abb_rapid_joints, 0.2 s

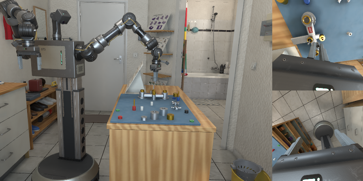R joints 141 -12 -121 91 -44 49 -161, 453 61 1144, 0 0 -100, 0 -100 0, 110. L joints 26 140 -109 98 -16 37 -39, -86 737 1027, 0 0 -100, 97 -25 0, 12. Torso joints 734. Base. Camera 1558 906 1292, -96 -19 -21, -20 98 3
T_ROB_R: MoveAbsJ [140.8,-11.6,-121.4,91.3,-43.7,48.5,-160.7], vmax, fine, tool0;
T_ROB_R: g_MoveTo 110.0;
T_ROB_L: MoveAbsJ [26.2,140.3,-109.4,97.6,-16.0,36.6,-39.2], vmax, fine, tool0;
T_ROB_L: g_MoveTo 12.2;
Set_torso [733.5];
Set_base [0.0,0.0,0.0];

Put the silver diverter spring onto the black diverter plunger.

T_ROB_R: MoveAbsJ [140.8,-11.7,-121.4,91.2,-43.7,48.6,-160.7], vmax, fine, tool0;
T_ROB_L: MoveAbsJ [28.0,142.1,-114.2,97.7,-15.0,37.0,-42.7], vmax, fine, tool0;
T_ROB_L: g_MoveTo 0.0;
Set_base [0.0,-0.1,0.0];
